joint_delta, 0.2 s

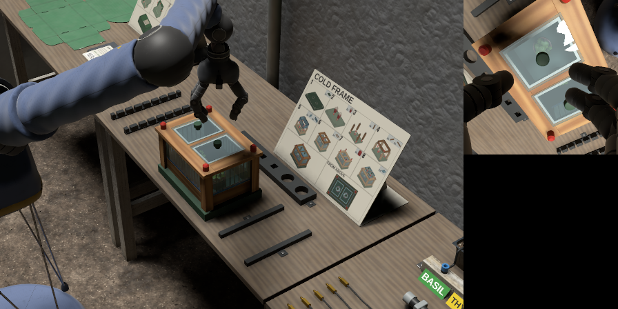R joints 144 48 -133 119 -75 30 6, 638 -336 1076, -1 1 -100, -83 56 1, 59, tips 0 -41 177, 15 40 178, -15 40 178. Torso joints 595. Base. Camera -245 -1785 2237, 43 67 -61, 84 -54 -1

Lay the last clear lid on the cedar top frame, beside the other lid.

R508494502492490514493501t500499500i500501500m500501500 B500500500
